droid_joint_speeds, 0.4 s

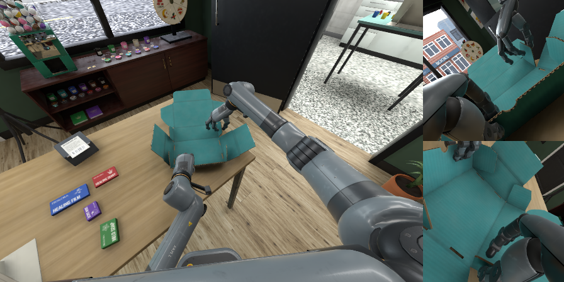R joints 52 25 -36 61 72 -75 -67, 675 -108 76, 14 -11 -98, -2 99 -12, 36, tips 23 34 124, 25 65 124, 6 107 125, -15 75 121. L joints -19 3 -39 111 -47 -43 46, 481 47 56, 41 -3 -91, -91 3 -41, 0, tips 17 -38 123, 24 -52 124, 6 -51 124, -13 -49 121. Torso joints 692. Base. Head -6 50. Camera 126 -8 641, 63 -6 -77, -10 -100 0

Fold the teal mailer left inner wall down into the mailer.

[0.00, 0.00, 0.00, 0.00, 0.00, 0.00, 0.00, 0.93, 0.008, 0.048, -0.019, -0.003, -0.036, -0.014, 0.000, 0.000, 0.000, 0.000, 0.000, 0.000, 0.00, 0.00, 0.00, 0.00, 0.00, 0.00, 0.00, 1.00, 0.000, 0.000, 0.000, 0.000, 0.000, 0.000, 0.000, 0.000, 0.000, 0.000, 0.000, 0.000, 0.000, 0.000, 0.000, 0.000, 0.00, 0.00]
